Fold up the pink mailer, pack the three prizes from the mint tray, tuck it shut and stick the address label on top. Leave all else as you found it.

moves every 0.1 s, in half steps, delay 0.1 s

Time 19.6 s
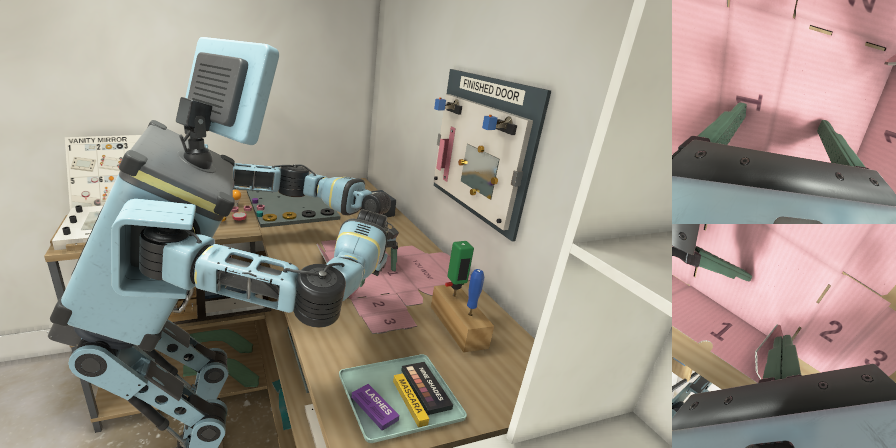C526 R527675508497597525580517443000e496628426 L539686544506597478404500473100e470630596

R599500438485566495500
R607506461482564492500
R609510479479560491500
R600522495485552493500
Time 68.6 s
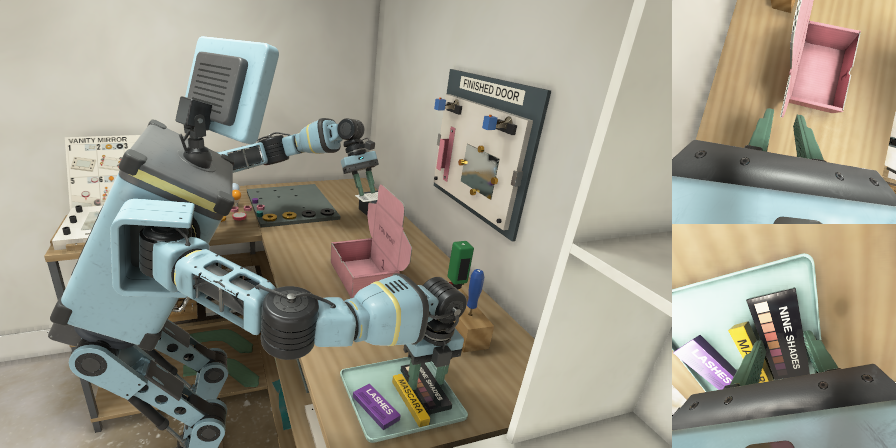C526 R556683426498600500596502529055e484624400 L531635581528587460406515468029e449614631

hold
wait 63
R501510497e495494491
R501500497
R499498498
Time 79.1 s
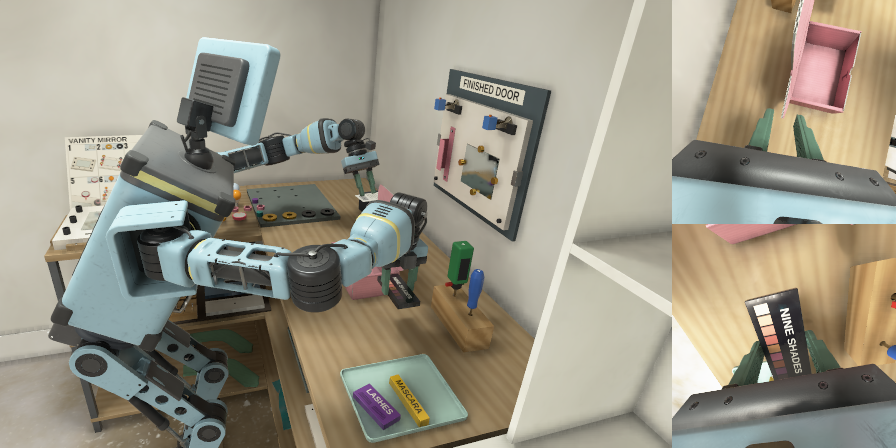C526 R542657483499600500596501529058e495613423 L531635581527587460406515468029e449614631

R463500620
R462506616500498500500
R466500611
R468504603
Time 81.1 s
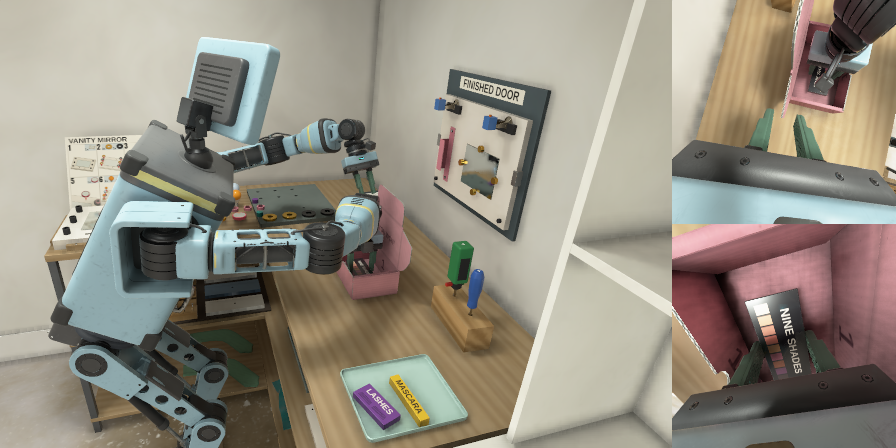C526 R526682539499600500596500529058e497624468 L531635581528587460406515468029e449614631

R500514500500500500511
hold
hold
hold
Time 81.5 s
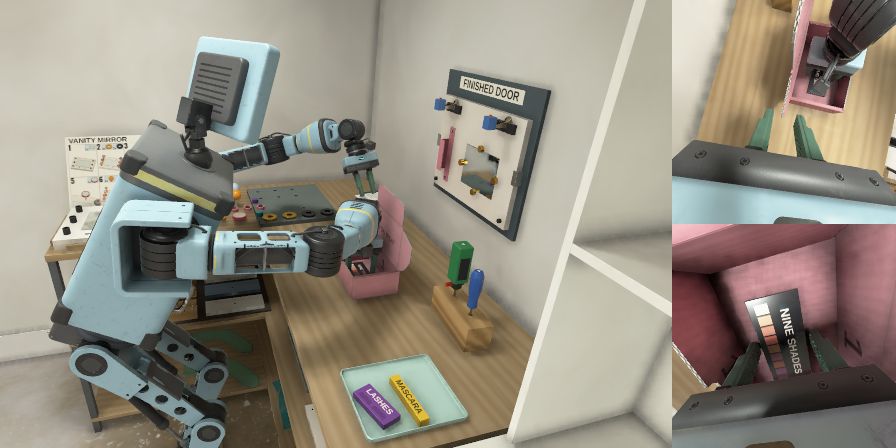C526 R526685539499600500596500529069e496626468 L531635581528587460406515468029e449614631

R500492500
R500456500
R500418500
R500398500
R502402493500500500497
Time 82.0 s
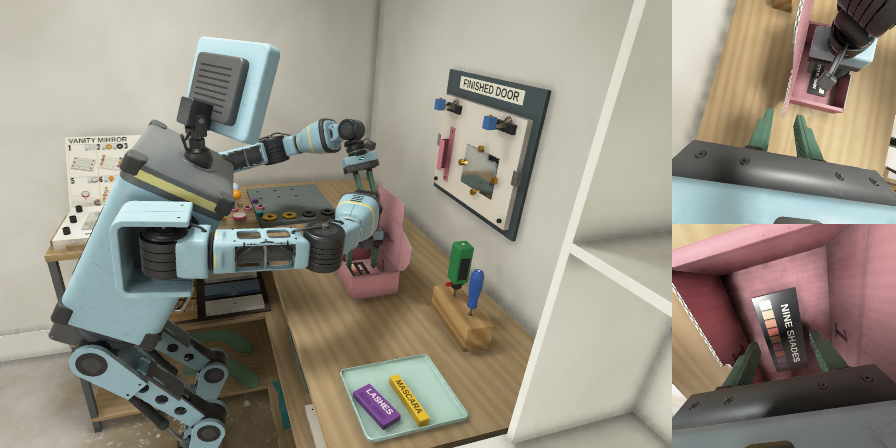C526 R526676539500600500596500529069e497621468 L531635581528587460406515468029e449614631

R511420460500500500497e508454463
R520444420500500500497e514466427
R529468393e513484408
R533486386498500501496e506494402
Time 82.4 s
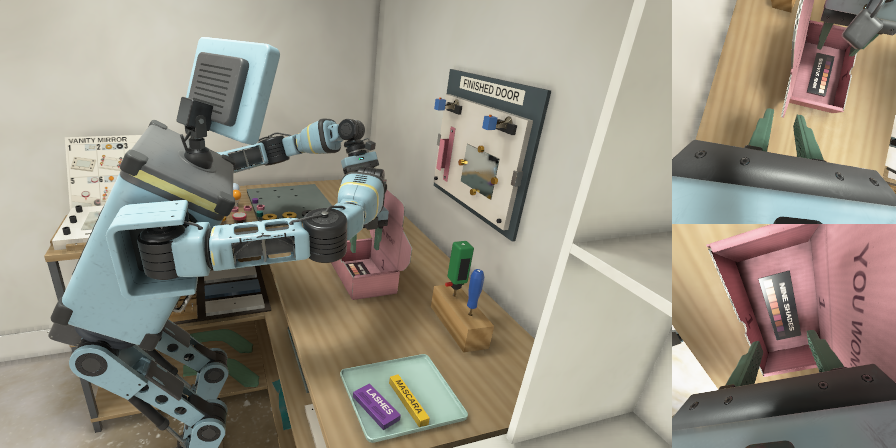C526 R528658531500600501596500529063e498612460 L531635581528587459406515468029e449614631

R536498382
R537502380501498502500
R540498377500496500500
R539502375500494500497
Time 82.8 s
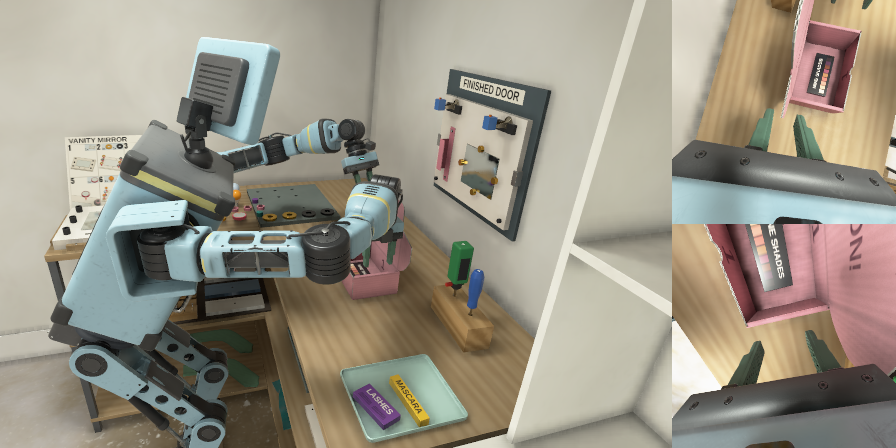C526 R537656501500600501595500530059e498613433 L531635581528587460406515468029e449614631

R537500375498490501500e481498420
R535498374498488501500e475494420
R528496374500486500500e472500423
R518498374500486500500e467502423
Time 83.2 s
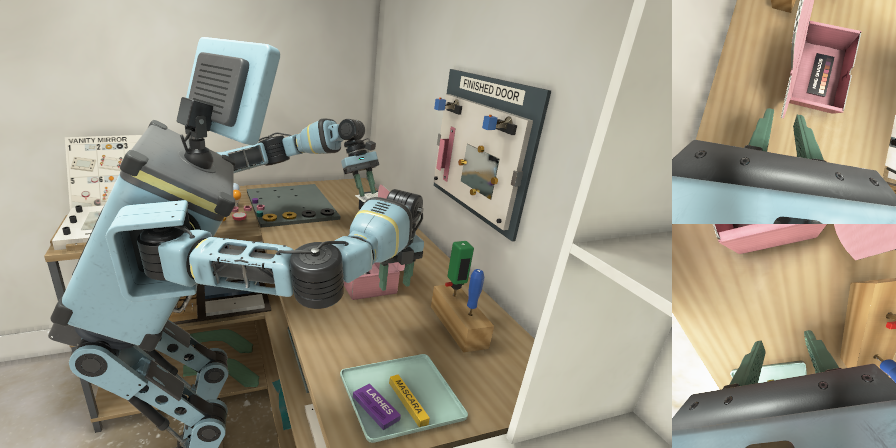C526 R544656477500600500593500536056e494613419 L531635581528587460406515468029e449614631

R502498378500486500500e460500421
R486498381500486500500
R473496386500488500500
R464502392498488501500
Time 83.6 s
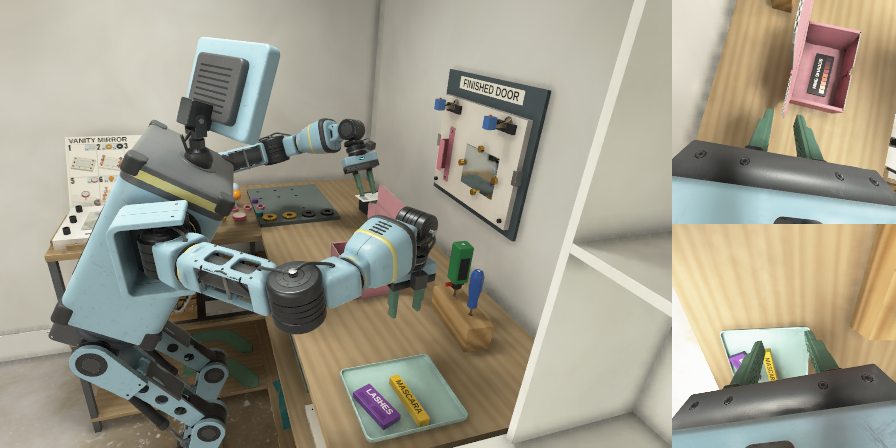C526 R544656450500600501589499546056e485613402 L531635581528587460406515468029e449614631

R460504397498490501500
R459504406500490500500
R459512413501492502500
R463522422501492502500
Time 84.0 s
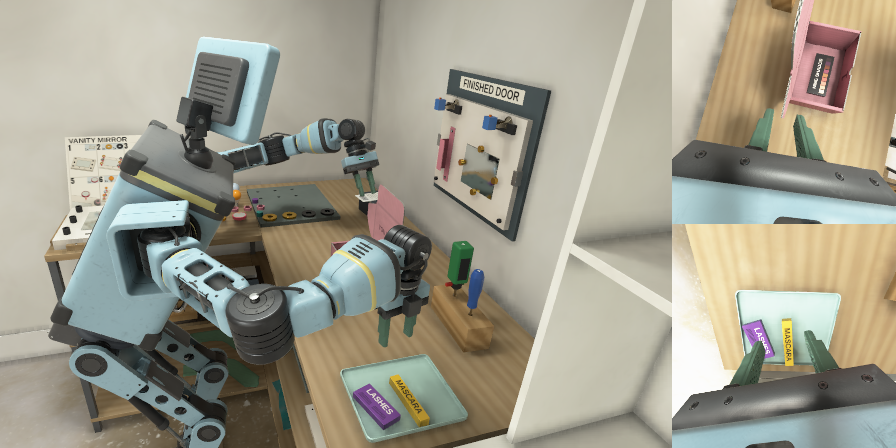C526 R536656428500600501585499553056e472615386 L531635581528587460406515468029e449614631

R468534435498494501500
R475544450498496501500
R484550468500496500500
R492548484
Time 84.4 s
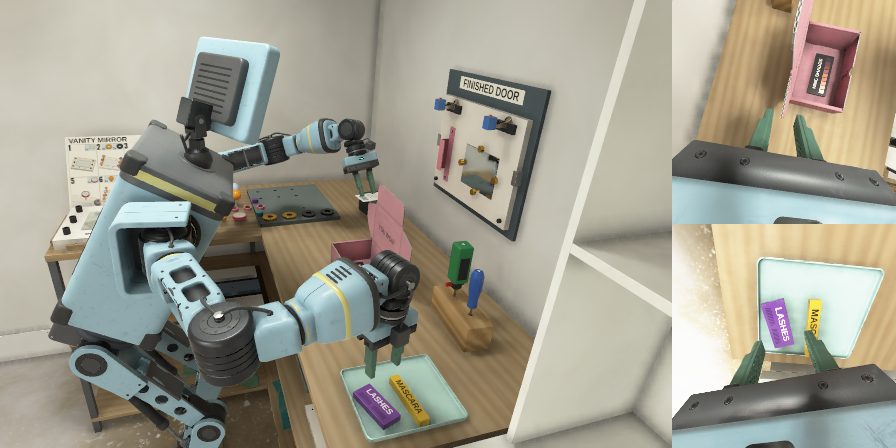C526 R528663413500600500582500557056e461617378 L531635581528587460406515468029e449614631

R497530492
hold
hold
R501500502
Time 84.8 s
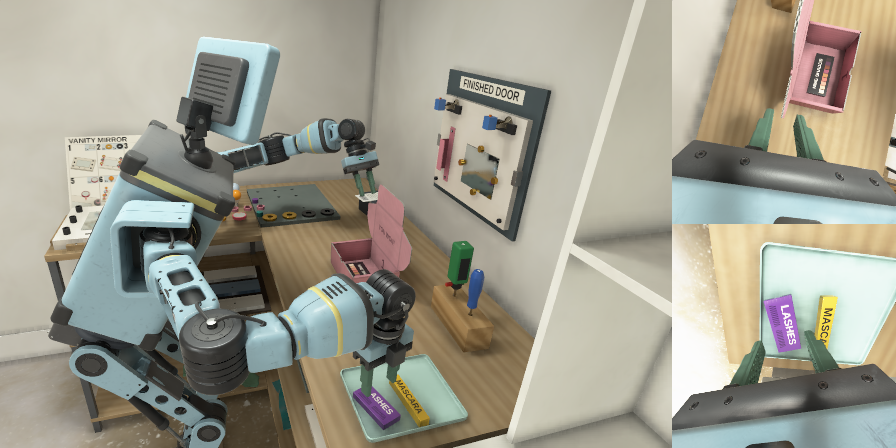C526 R527670411500600500581500558056e459619376 L531635581528587460406515468029e449614631

hold
hold
R505532496e503500501
R509560490e503504501
R507564491
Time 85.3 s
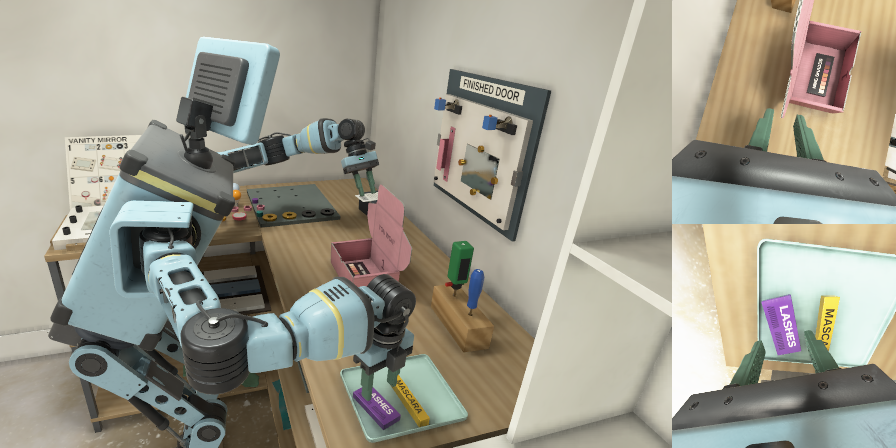C526 R528675410500600500582500558056e459619376 L531635581528587460406515468029e449614631

R503552497
R500532500
R500514500
hold
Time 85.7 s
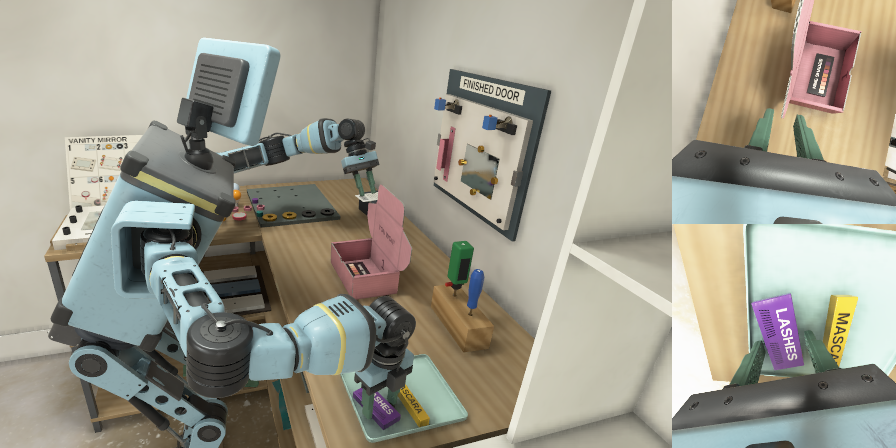C526 R529684410500600500582500558056e460621377 L531635581528587460406515468029e449614631

hold
R500500500500500500497
hold
R500500500500500500497
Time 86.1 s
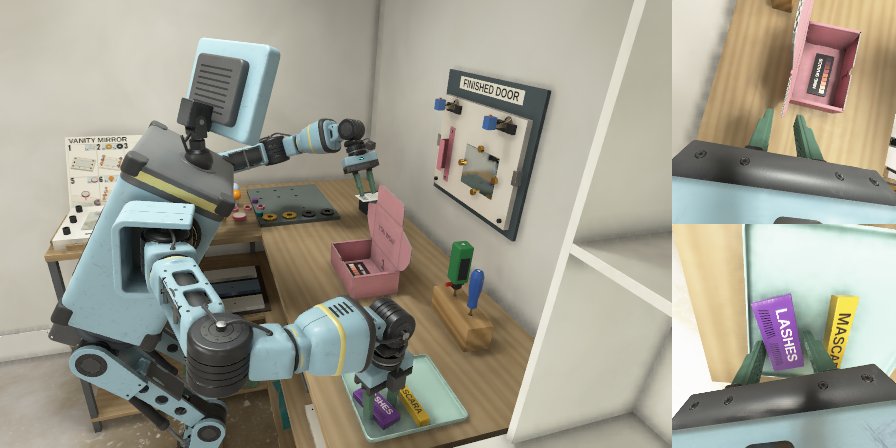C526 R529684410500600500582500558053e460621377 L531635581528587460406515468029e449614631

hold
R500500500500500500497
hold
R500500500500500500497
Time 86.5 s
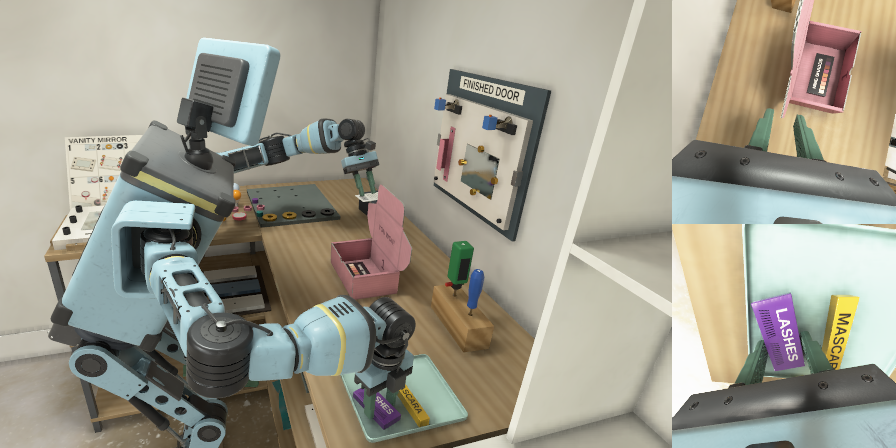C526 R529684410500600500582500558047e460621377 L531635581528587460406515468029e449614631

hold
R500500500500500500497
hold
hold
R500500500500500500497
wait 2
R500488500
R500474500
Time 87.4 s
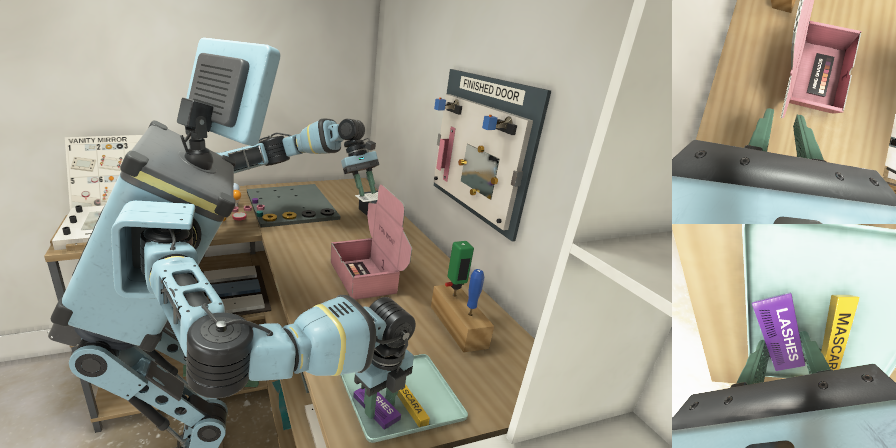C526 R529684410500600500582500558044e460621377 L531635581528587460406515468029e449614631

R500450500
R501432502
R509416518500502500500
R518410538500504500500
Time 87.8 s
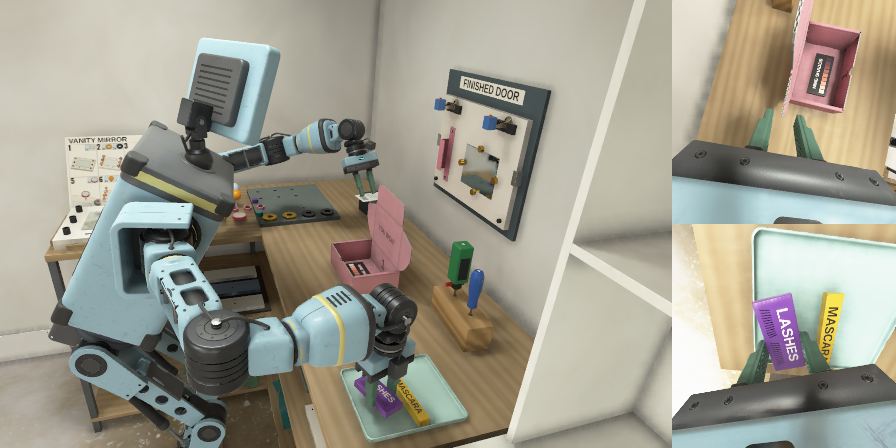C526 R529674410500600500582500558044e459619376 L531635581528587460406515468029e449614631

R531424567500506500500
R541450594501508502500e572480557
R546474609498510501500
R548488614498512501500
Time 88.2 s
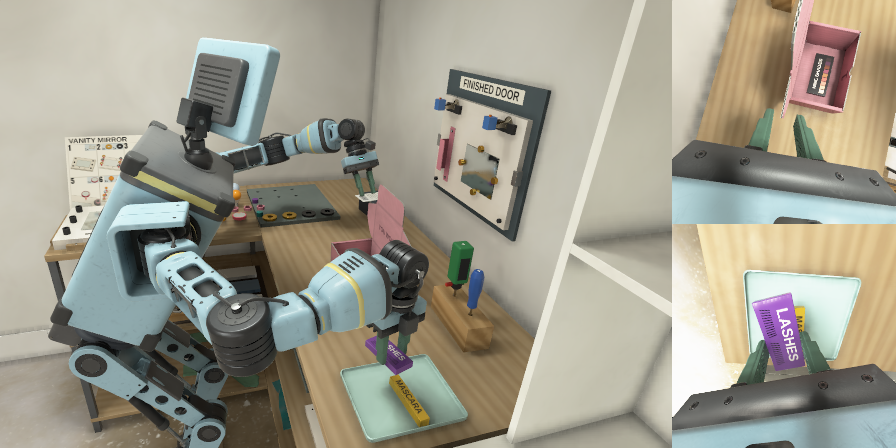C526 R536658426500600501585500553044e474615388 L531635581528587460406515468029e449614631

R543496618500512500500
R534498622500514500500
R521500627499514498500e552492583
R508500627501514497500e545490582
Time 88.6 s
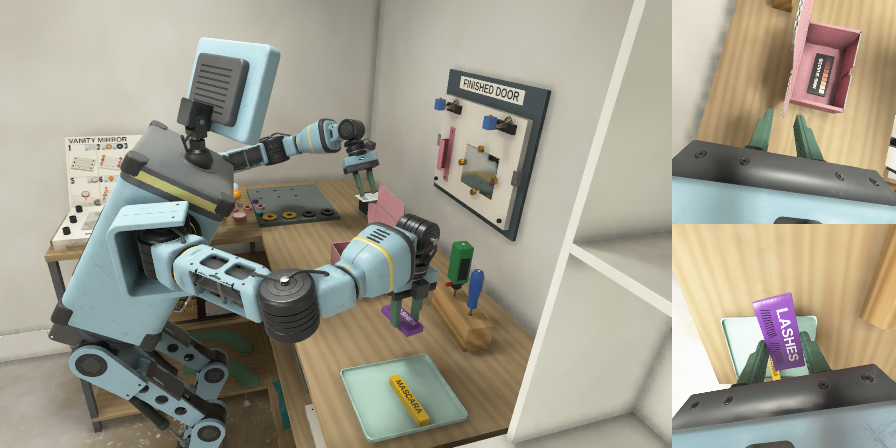C526 R545657449499600500589501546044e486614402 L531635581528587460406515468029e449614631

R492498624502514499500e536494576
R479502623500514500500e529498573
R471500619499512498500e524498570
R466500617502510499500e522498573
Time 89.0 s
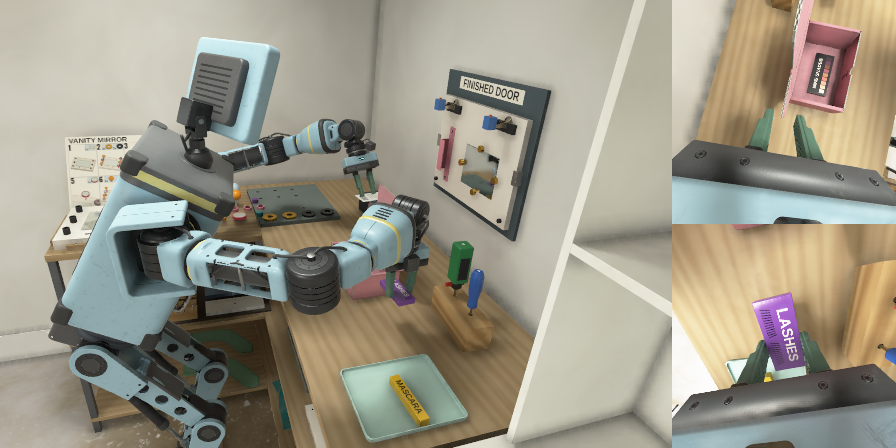C526 R543657480500600500594500535044e496613423 L531635581528587460406515468029e449614631

R464502611500508500500e515500571
R467500608500506500500e513498576
R470500603502504499500e511498575
R469508596e506502574
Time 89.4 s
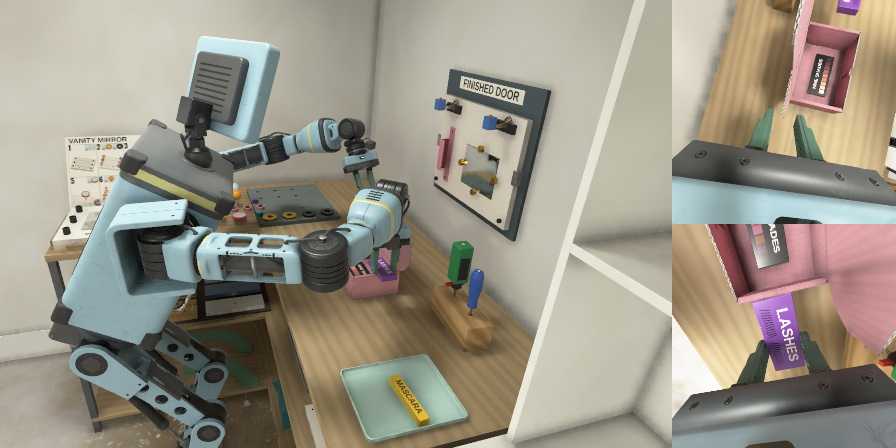C526 R537656502500600500595500530044e498612436 L532634581528587460406515468029e449614631

R472502591
R474506586
R477514577
R481514571
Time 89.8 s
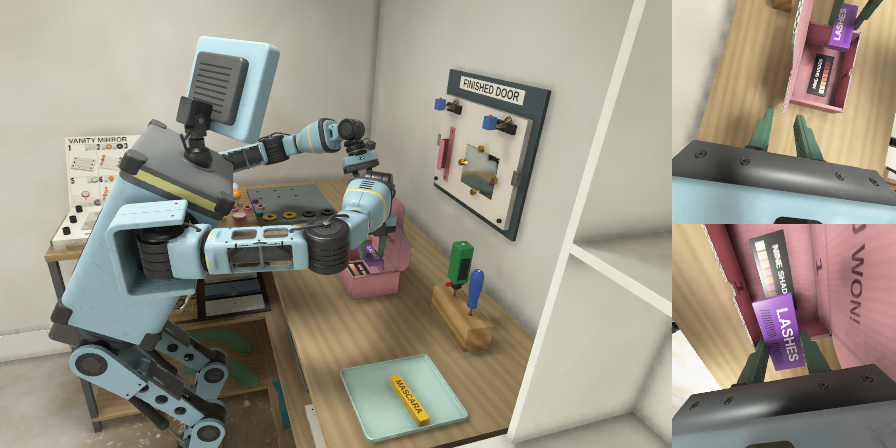C526 R531658522500600500596500529044e499613452 L531635581528587460406515468029e449614631

R485518559
R488518547
R493512528
hold
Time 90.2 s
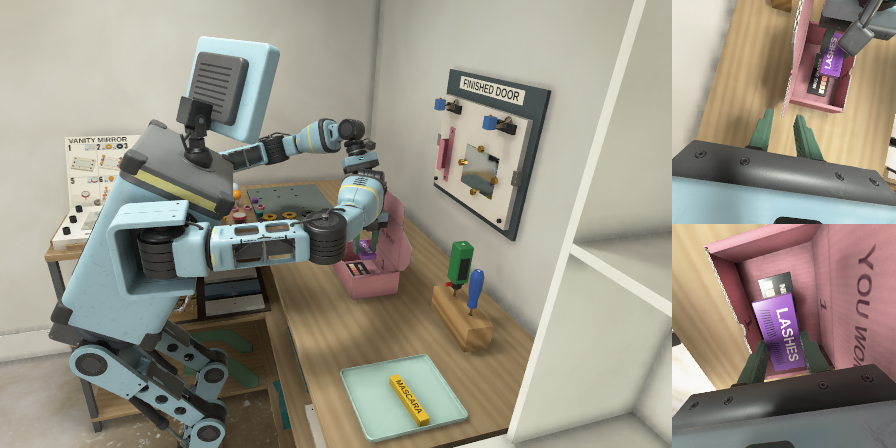C526 R527662535500600500596500529044e498615464 L531635581528587460406515468029e449614631

hold
hold
hold
hold
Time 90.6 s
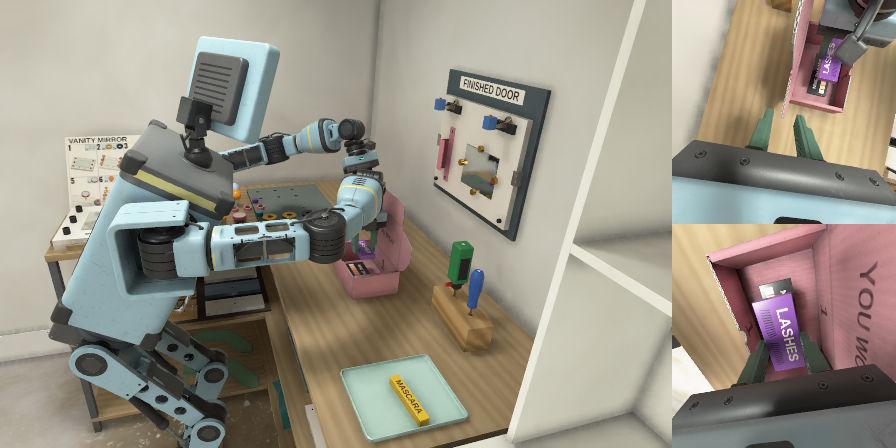C526 R527662536500600501596500529044e497615465 L531635581528587460406515468029e449614631

R497526510e499506509
R495554517
R495568515
R496564508
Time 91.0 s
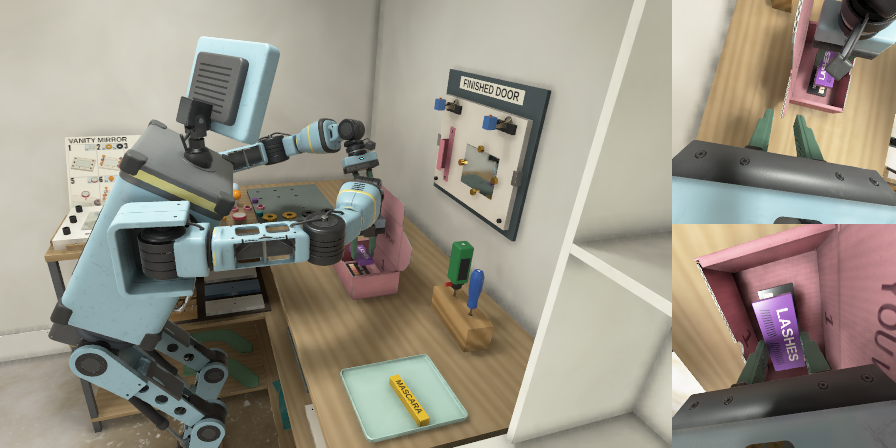C526 R527670538500600501596500529044e497617467 L531635581528587460406515468029e449614631

R499554503
R500540500
R501522502
R500510500500500500512
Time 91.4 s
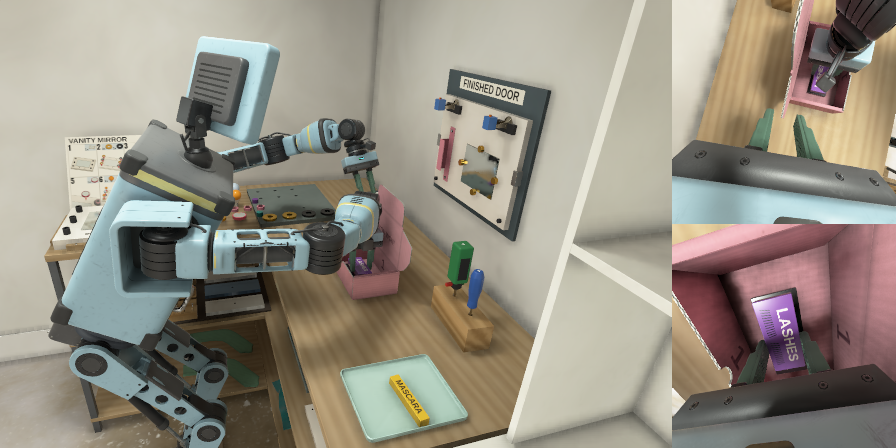C526 R526680539500600500596500529044e497624468 L531635581528587460406515468029e449614631

hold
hold
R500500500
R500494500
R500464500
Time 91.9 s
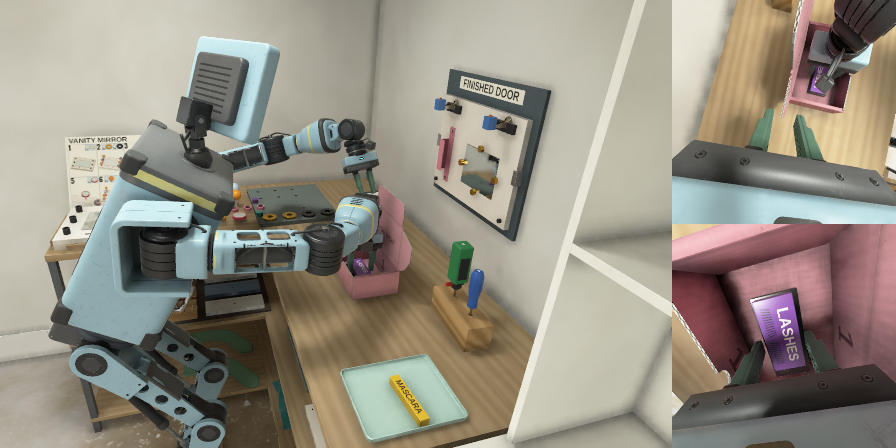C526 R526681539500600501596500529056e496625468 L531635581528587460406515468029e449614631

R500432500e503458497
R500416500
R502418493500500500497
R510430458
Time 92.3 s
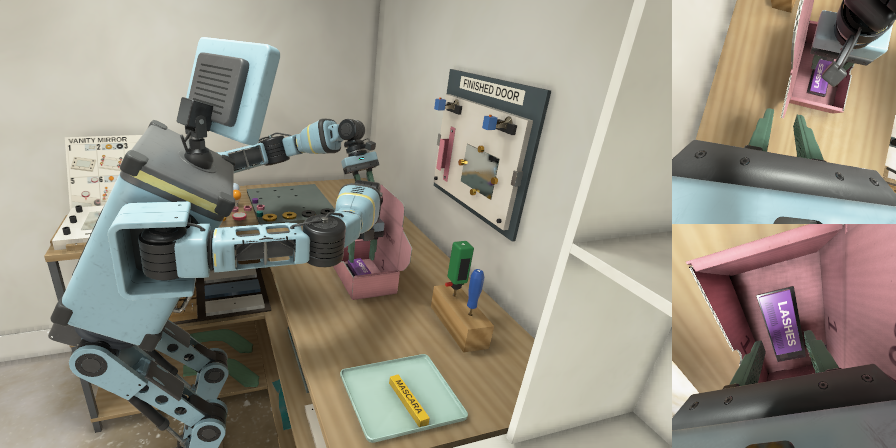C526 R526669539500600501596500529056e497618468 L531635581528587460406515468029e449614631

R521448418500500500497
R532468390500500500497e512484406
R535486381e507494397
R537498375498500501497e501500397
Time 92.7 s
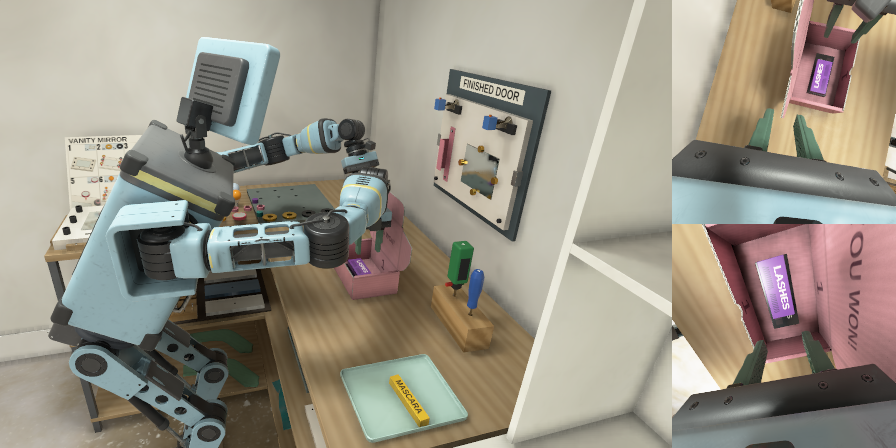C526 R531656520500600501596499529050e499612448 L531634581528587460406515468029e449614631

R539504373e492502398
R540496372500498500497
R538500371
R538500371501498502497
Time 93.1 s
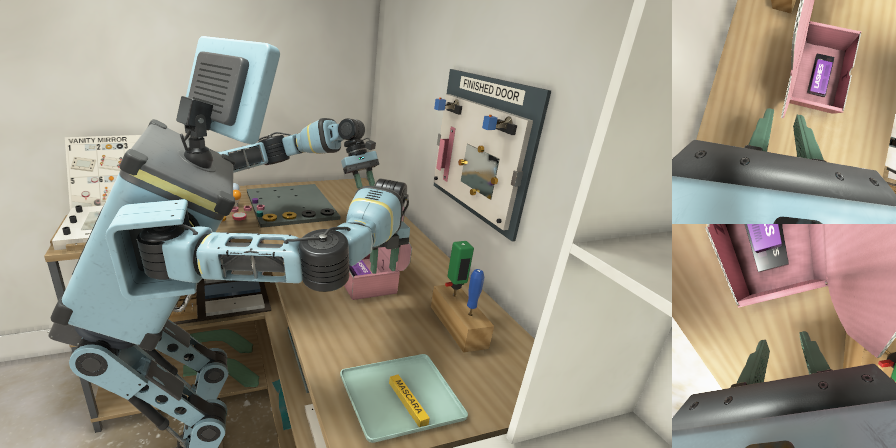C526 R538657496500600501595500530044e498612431 L531635581528587460406515468029e449614631

R539498373498496501500
R534498372498496501497e471496427
R524496374500496500500
R515496373500494500497
